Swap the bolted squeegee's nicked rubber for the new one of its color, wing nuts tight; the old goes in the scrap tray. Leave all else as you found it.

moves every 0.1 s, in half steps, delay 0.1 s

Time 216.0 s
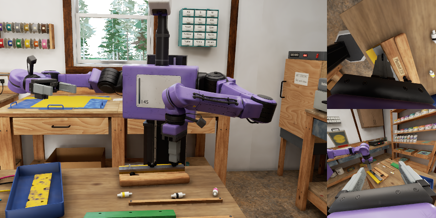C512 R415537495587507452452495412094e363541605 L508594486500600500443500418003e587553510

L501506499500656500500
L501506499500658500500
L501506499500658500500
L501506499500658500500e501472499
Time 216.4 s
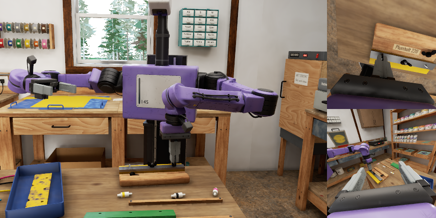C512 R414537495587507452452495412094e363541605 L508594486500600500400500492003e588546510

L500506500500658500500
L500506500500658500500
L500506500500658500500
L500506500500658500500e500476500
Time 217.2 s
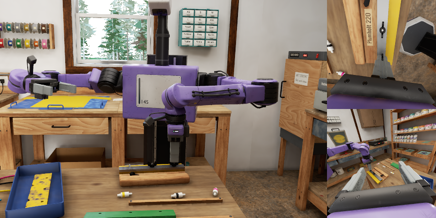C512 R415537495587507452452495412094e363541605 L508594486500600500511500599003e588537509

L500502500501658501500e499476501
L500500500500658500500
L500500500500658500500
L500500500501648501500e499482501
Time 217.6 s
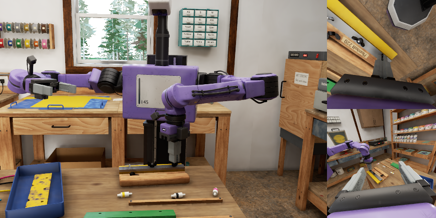C512 R414537495587507452452495412094e363541605 L508594486500600500584500555003e588532510

L500500500500608500500
hold
L500500500500524500500
hold
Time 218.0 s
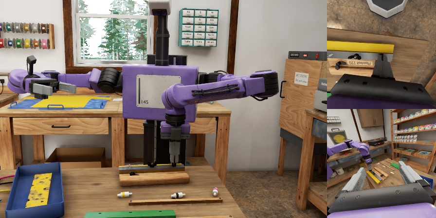C512 R414537495587507452452495412094e363541605 L508594486500600500600500501003e588529510

hold
hold
L500500500500452500540
L500500500500402500500
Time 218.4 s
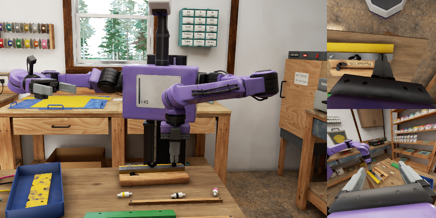C512 R414537495587507452452495412094e363541605 L508594486500600500600500500003e588529510

L501500501500362500500
L500500500500346500500e504530498
L501500501500342500500
L500500500500340500500
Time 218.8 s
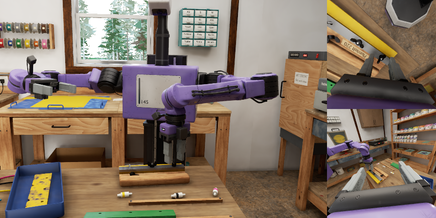C512 R414537495587507452452495412094e363541605 L508594486500600500574500567043e588532510

L500500500500340500500
L500500500500340500500
L500500500500340500500
Re499500499 L500500500500340500500e501532501
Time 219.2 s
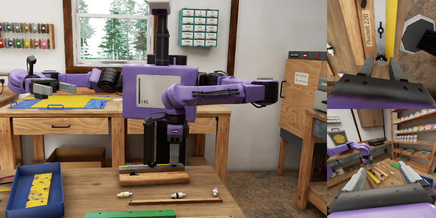C512 R414537495587507452452495412094e363541605 L508594486500600500494500600043e588536509

L500500500500340500500
L501500501500340500500
L501500501499340499500
L500502500499348499500e499536501
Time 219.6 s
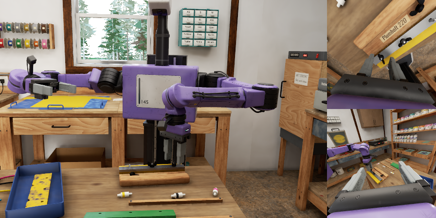C512 R414537495587507452452495412094e363541605 L508594486500600501418500558043e588541510

L500502500500388500500
L500500500
hold
hold
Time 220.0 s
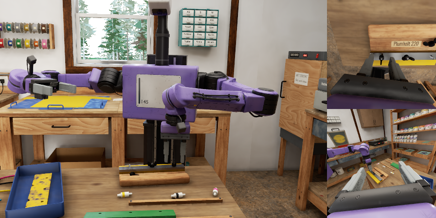C512 R414537495587507452452495412094e363541605 L508595486500600500400500502043e588546510

hold
L500500500
L500500500500500500460
L500500500500500500460
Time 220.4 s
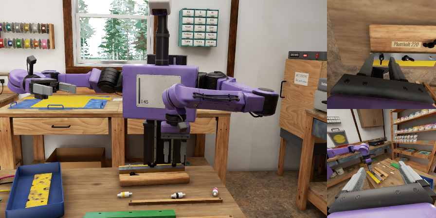C512 R414537495587507452452495412094e363541605 L508594486500600500400500501039e588546510

L500500500500500500477
hold
L500504500500508500500
L500508500500524500500
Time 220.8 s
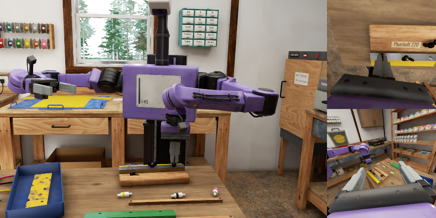C512 R414537495587507452452495412094e363541605 L508594486500600500400500501003e588546510

L500514500500538500500
L500520500500548500500
L500522500500552500500
L500524500500554500500
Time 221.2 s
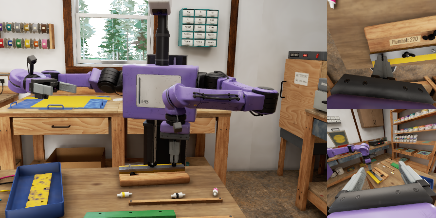C512 R415537495587507452452495412094e363541605 L508595486500600500402500521003e588545510

L500524500501554499500
L500524500501554499500
L500524500501552499500
L500524500501554499500
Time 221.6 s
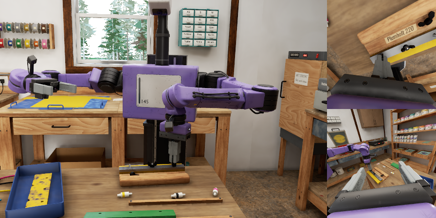C512 R415537496587507452452495412094e363541605 L508595486500600500412500548003e588543510

L500524500503554500500
L500524500503554500500
L500524500503554500500
L500524500501552499500
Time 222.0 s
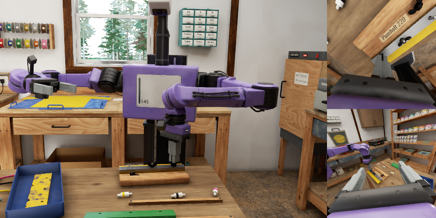C512 R415537496587507452452495412094e363541605 L508595486500600500430500572003e588541510

L500524500501552499500
L500524500503554500500
L500524500503554500500e500504500
L500524500503556500500e500506500
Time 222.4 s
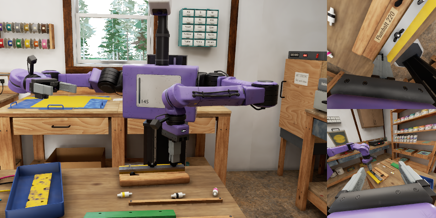C512 R415537496587507452452495412094e363541605 L508595486500600499453500588003e588539509

L500524500501556499500e500506500
L500524500501556499500
L500524500503550500500
L500524500503540500500
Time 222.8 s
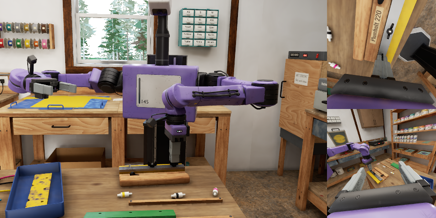C512 R415537496587507452452495412094e363541605 L508595486500600499480501598003e588538510

L500524500503530500500
L500524500501526499500
L500502497500498500500
hold
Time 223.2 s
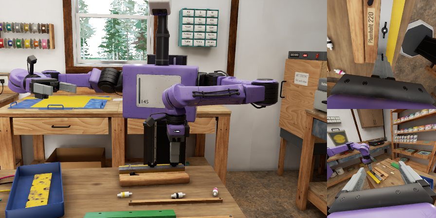C512 R415537496587507452452495412094e363541605 L508595486500600500495500600004e588537510

hold
hold
hold
L500502497500498500519
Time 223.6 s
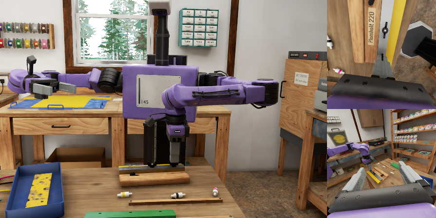C512 R414537495587507452452495412094e363541605 L508595486500600500491500600003e588537510

hold
hold
hold
L500498503
L499482501
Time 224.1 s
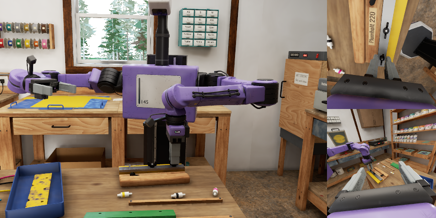C512 R414537495587507452452495412094e363541605 L508595485500600500490500600022e588537509

L497464500500504500520
L483460492500522500500
L467468485500544500500
L441486472500576500500
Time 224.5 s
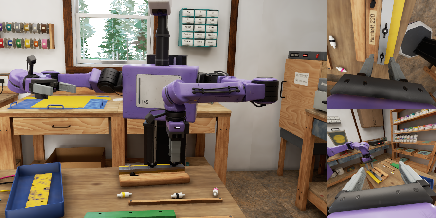C512 R415537495587507452452495412094e363541605 L507591485500600500493500600042e588535509

L420498462500602500500
L404508456500622500500e400488469
L397510452500632500500
L398512453499630501500
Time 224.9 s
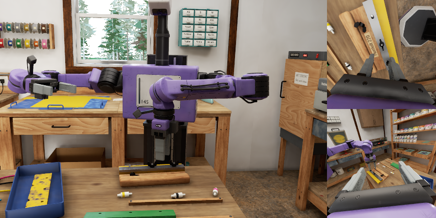C512 R415537495587507452452495412094e363541605 L496589480500600500542500591042e576531505

L404512456499622501500
L423510465499600501500
L443508473499576501500
L466506484499546501500
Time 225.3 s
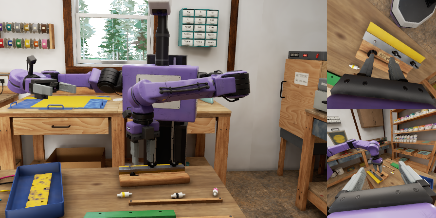C512 R414537495587507452452495412094e363541605 L480591473500600500590499544042e558530503

L484506491
L493506496
hold
L500504500
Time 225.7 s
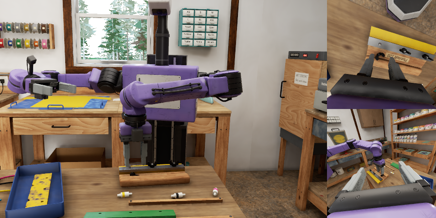C512 R414537495587507452452495412094e363541605 L476592471500600500597500525042e553530503

hold
hold
hold
hold
hold
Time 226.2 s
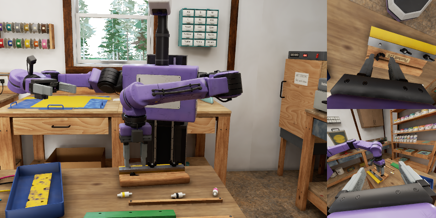C512 R414537495587507452452495412094e363541605 L476593471500600500597500525042e554530503

hold
hold
L500502500
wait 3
L500520500500502500497
L497538500500502500497
L497552500
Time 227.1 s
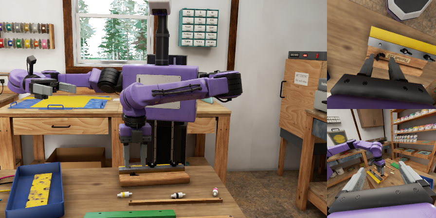C512 R414537495587507452452495412094e363541605 L476593471500600500597500525040e553530503

L497550500
L500536500
hold
L500508500
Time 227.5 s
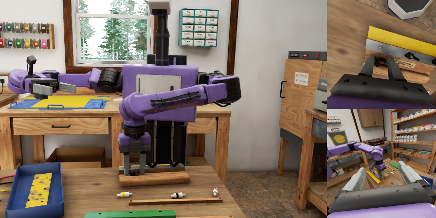C512 R414537495587507452452495412094e363541605 L475601471500600500597500524039e553534502

hold
hold
hold
L501500501500500500494
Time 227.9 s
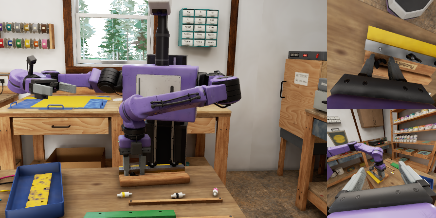C512 R414537495587507452452495412094e363541605 L475602471500600500597500524039e553535502

hold
hold
hold
L500500500500500500492
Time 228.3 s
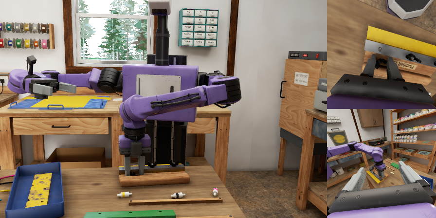C512 R414537495587507452452495412094e363541605 L476602471500600500597500524033e553535502

hold
hold
hold
L500500500500500500494
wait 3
L500476500
L503452500
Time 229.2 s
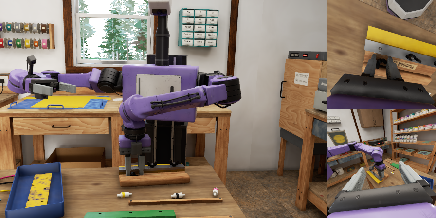C512 R414537495587507452452495412094e363541605 L476602471500600500597500524031e553535502

L518438501500492500500
L541442503500482500500
L579460506500464500500e582484506
L615480510500450500500e611498511
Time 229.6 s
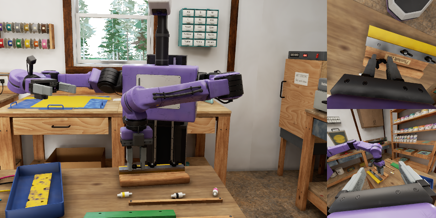C512 R414537495587507452452495412094e363541605 L478594471500600500596500528031e556531502

L642492513501438499500
L655498514501432499500
L659500516501430499500
L659500516501430499500
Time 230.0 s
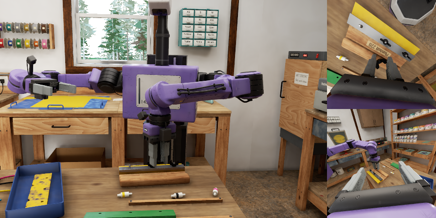C512 R415537495587507452452495412094e363541605 L498592472500600499583501556031e575530505

L650506516501432499500
L635514515501440499500
L599534512501454499500
L565554507501472499500
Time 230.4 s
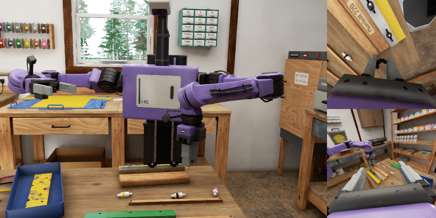C512 R415537495587507452452495412094e363541605 L522592474500600500557500582031e596531514

L533566503501486499500
L514564500500494500500e507530504
L504546501e504528501
L501528501e500516500
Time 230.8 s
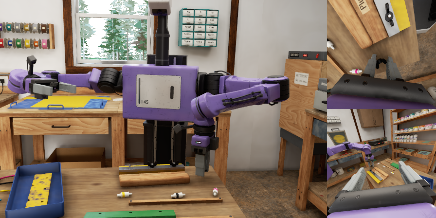C512 R414537495587507452452495412094e363541605 L530601475500600500546500589031e602535518

L500512500e499506499
L500506500e499504499
hold
hold
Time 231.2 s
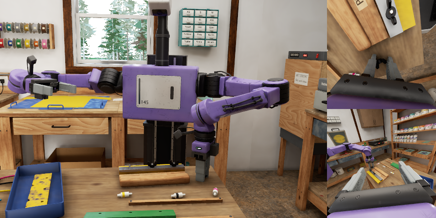C512 R415537495587507452452495412094e363541605 L531605475500600500546500589031e602537518

hold
hold
L500500500500500500510
L500500500500500500506
